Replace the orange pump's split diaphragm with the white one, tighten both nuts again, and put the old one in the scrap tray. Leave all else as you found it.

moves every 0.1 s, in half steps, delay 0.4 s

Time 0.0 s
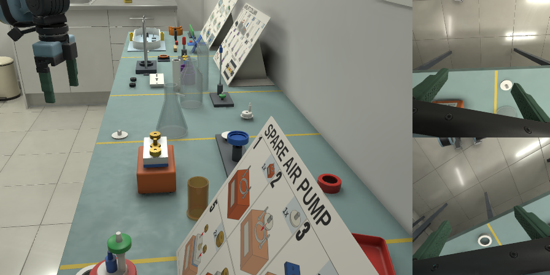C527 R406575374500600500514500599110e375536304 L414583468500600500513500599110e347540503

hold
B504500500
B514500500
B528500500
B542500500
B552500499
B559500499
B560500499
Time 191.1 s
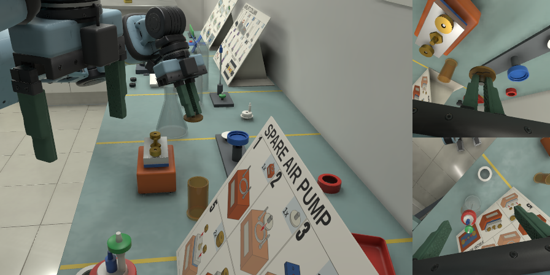C527 R468549345500600500541500591110e421522290 L496589449531588464576500566010e420576504

B505506482
B504506483
B504506483
B505506483
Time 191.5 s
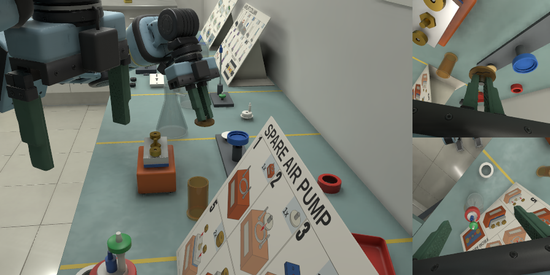C527 R469549341500600500546500589110e419522288 L503589442528588463579500561010e432576501

B505506484
B504506485
B504505486
B503504487
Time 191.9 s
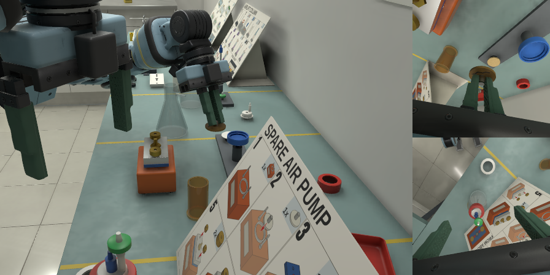C527 R470549337500600500550500586110e417522287 L509589437527588461582500557010e439576499

B503504489
B503504490
B503503491
B502502492
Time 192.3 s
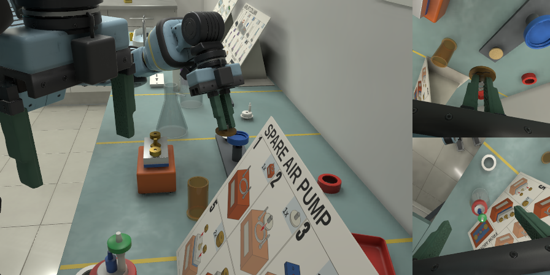C527 R471549333500600500554500584110e416522286 L514589431525588460584500553010e447576497

B501502494
B501502496
hold
B500500499
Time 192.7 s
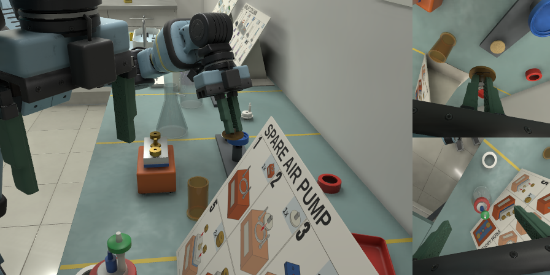C527 R471549331500600500557500582110e415522285 L517589427524588459586500551010e453576495

hold
B501501498
B501502496
B502502495
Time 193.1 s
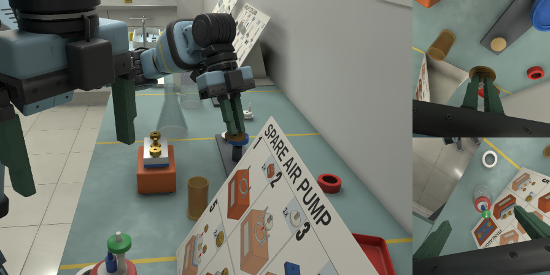C527 R471549330500600500557500582110e414522285 L518589426523588459587500550010e455576494

B502502494
B502502493
B502503492
B502503492
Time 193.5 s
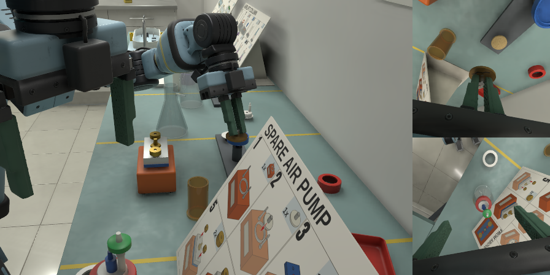C527 R471549329500600500558500581110e414522285 L519589425523588459587500549010e456576494

B502503492
B502503492
B502503492
B502502492
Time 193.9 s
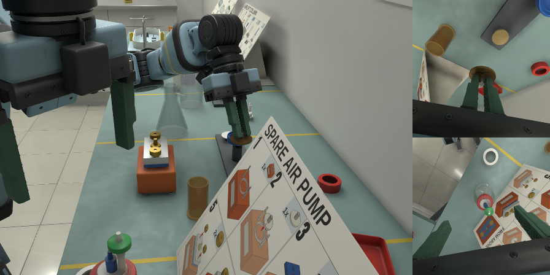C527 R471549327500600500560500580110e413522284 L521588422522588458588500547010e460576492

B502502493
B502502494
B501502495
L500500500 B501501497
